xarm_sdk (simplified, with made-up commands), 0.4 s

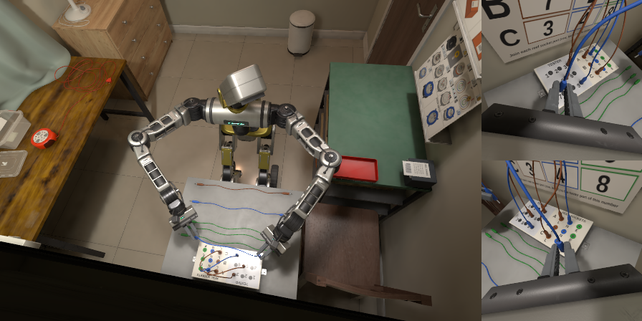R 615 -110 148, 57 50 -65, 66 -75 0, 11. L 651 180 151, 55 -52 -65, -68 -73 0, 11. Base. Camera 797 219 1265, -44 -15 -88, -16 98 -9
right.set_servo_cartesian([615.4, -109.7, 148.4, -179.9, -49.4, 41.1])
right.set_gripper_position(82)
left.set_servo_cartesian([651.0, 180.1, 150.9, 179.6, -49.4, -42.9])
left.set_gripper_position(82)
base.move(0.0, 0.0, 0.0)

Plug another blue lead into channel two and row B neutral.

right.set_servo_cartesian([674.5, -61.8, 99.6, -179.7, -50.0, 41.0])
right.set_gripper_position(3)
left.set_servo_cartesian([716.0, 124.8, 100.7, 180.0, -50.4, -42.9])
left.set_gripper_position(0)
